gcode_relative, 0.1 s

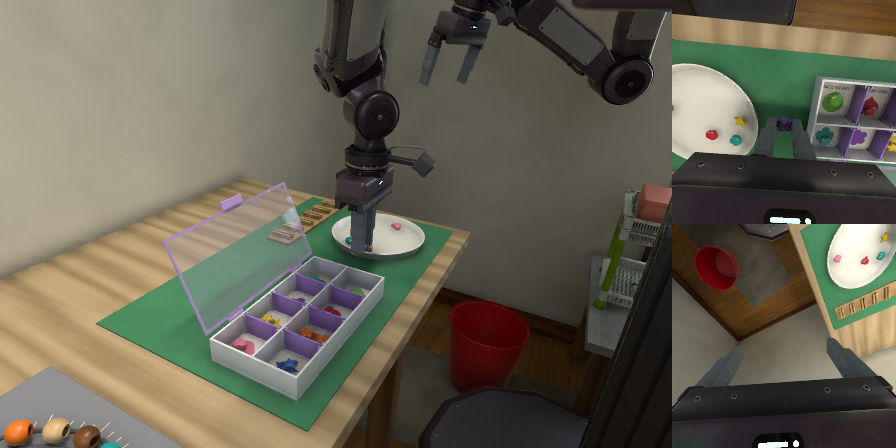R 377 -73 1066, 26 -4 -96, 25 97 2, 110. L 325 281 842, 0 -1 -100, -15 99 -1, 20. Camera -19 818 1169, 54 -73 -42, -79 -61 3

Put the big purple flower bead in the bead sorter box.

T2 G91 G1 X2.1 Y21.8 Z2.9 A0.0 B0.0 C0.0 S0.0
